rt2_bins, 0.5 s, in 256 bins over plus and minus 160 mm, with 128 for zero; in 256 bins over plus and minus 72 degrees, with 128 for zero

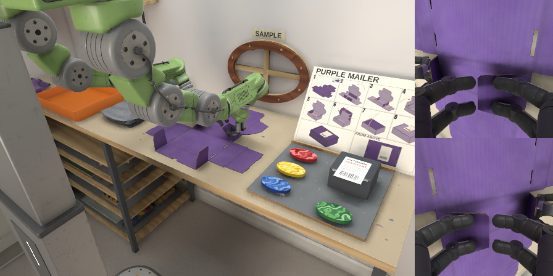R 622 -54 44, 2 55 -84, 2 84 55, 21, tips 19 -19 131, 18 18 130, -18 18 130, -18 -18 130. L 624 67 42, -1 -55 -83, 2 83 -55, 20, tips 18 18 131, 18 -18 131, -18 -18 131, -18 18 131. Base. Camera -288 -741 682, 65 56 -51, 63 -78 -7

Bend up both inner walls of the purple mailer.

0 95 66 153 106 128 128 214 128 129 128 128 128 128 128 128 128 128 128 128 98 192 153 151 127 128 214 128 128 128 128 128 128 128 128 128 128 128 128 128 128 128
